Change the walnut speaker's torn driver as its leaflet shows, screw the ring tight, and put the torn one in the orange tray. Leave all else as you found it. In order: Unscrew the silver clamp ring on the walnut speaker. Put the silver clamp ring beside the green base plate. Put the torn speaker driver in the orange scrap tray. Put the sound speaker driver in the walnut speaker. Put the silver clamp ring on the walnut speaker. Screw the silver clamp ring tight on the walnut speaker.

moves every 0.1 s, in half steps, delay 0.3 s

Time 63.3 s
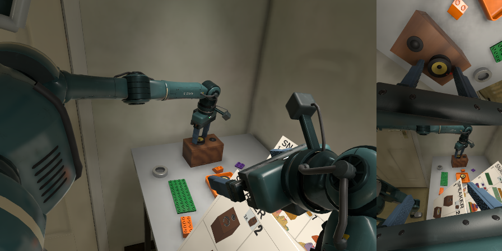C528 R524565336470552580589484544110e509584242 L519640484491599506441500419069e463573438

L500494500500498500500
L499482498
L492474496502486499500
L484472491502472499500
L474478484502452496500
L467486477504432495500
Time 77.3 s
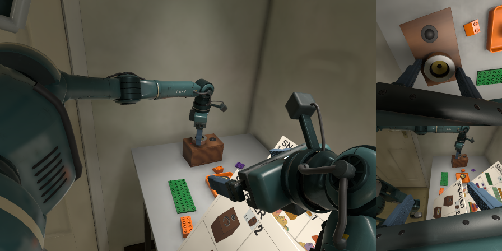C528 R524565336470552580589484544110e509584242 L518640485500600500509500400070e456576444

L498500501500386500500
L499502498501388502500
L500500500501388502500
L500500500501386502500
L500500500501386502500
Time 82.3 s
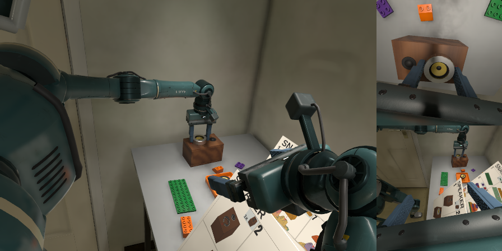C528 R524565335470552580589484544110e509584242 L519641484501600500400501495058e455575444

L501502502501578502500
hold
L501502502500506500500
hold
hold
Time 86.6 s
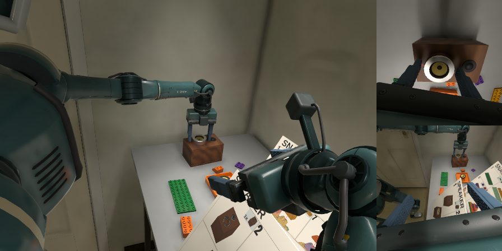C528 R524565336470552580589484544110e509584242 L518641485500600500592500538070e456576443

L500500500501386502500
L500500500502386499500
L500500500502386499500
L498500501500408500500
L499500498498452501500
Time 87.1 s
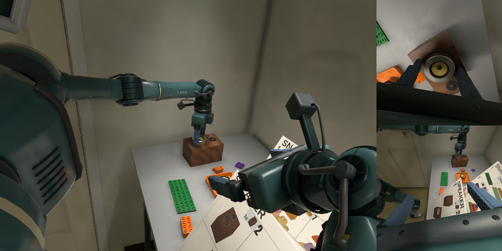C528 R524565335470552580589484544110e509584242 L519641485500600500513500599070e456577443

hold
L500500500500498500500
hold
hold
L500502500500502500460
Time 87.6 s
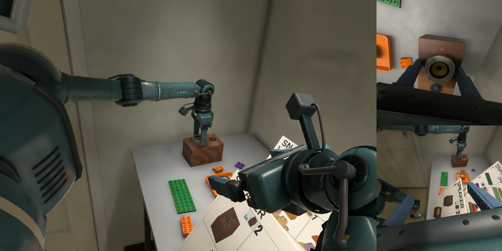C528 R524565336470552580589484544110e509584242 L518641485500600500471500596070e456577443

L500500500500502500460
L500500500500500500460
L500500500500500500460
L500500500500500500490
L500504500500500500490
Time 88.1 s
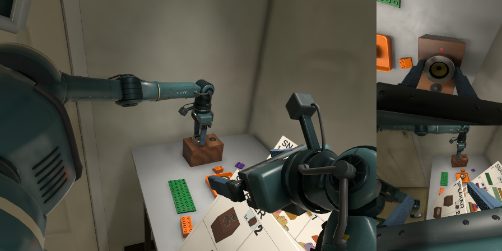C528 R524565336470552580589484544110e509584242 L518641485500600500472500596059e456577443

L500508500500500500490
L500512500
L500514500
hold
L500512500501518502500
L500512500500554500500
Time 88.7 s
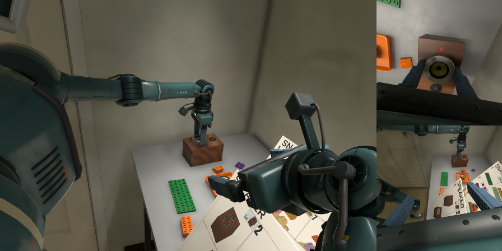C528 R523565335470552580589484544110e509584242 L518641485500600500472500596058e457576442

L500512500500584500500
L500510500500596500500
L500510500500598500500
L500510500500598500500
L500510500499600498500
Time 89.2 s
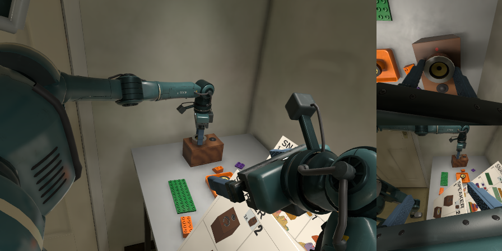C528 R523565335470552580589484544110e509584242 L518641485500600500514500599058e457576443

L500510500497600499500
L500510500498598501500
L499510498500598500500
L499510498500598500500
L499512498498598501500
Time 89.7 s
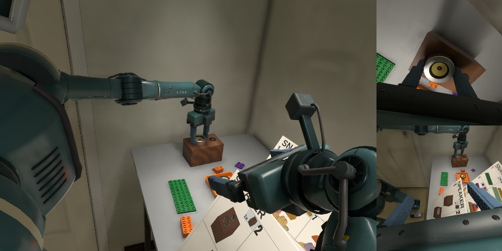C528 R523565335470552580589484544110e509584242 L518641485500600500586500552058e457575443

L499512498498598501500
L499510498498598501500
L499512498498598501500
L499512498498600501500
L499512498497600499500
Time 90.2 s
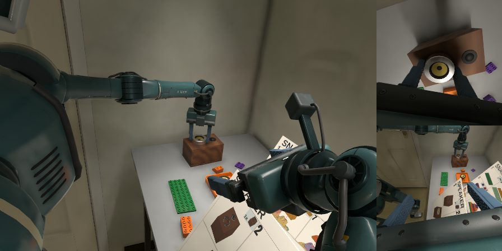C528 R523565335470552580589484544110e509584242 L519641485500600501594500467058e457575443

L499510498497598499500
L497510499497598499500
L497510499497598499500
L497510499497586499500
L498512501498568501500
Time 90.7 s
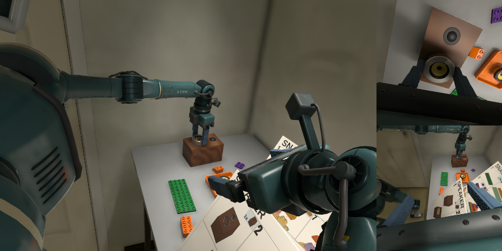C528 R523565335470552580589484544110e509584242 L519641485500600501534501406058e457575443

L498512501498554501500
L498510501498550501500
L498510501497550499500
L498510501497550499500
L498510501500550500500
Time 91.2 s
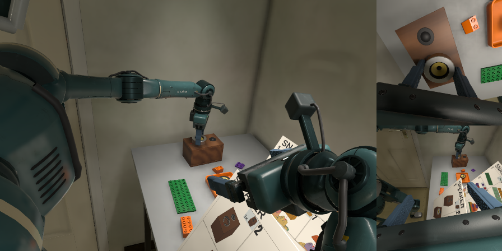C528 R523565335470552580589484544110e509584242 L519641485500600501470501405058e457574443

L498510501500550500500
L498512501500550500500
L498512501498550501500
L498510501498548501500
L498510501500548500500
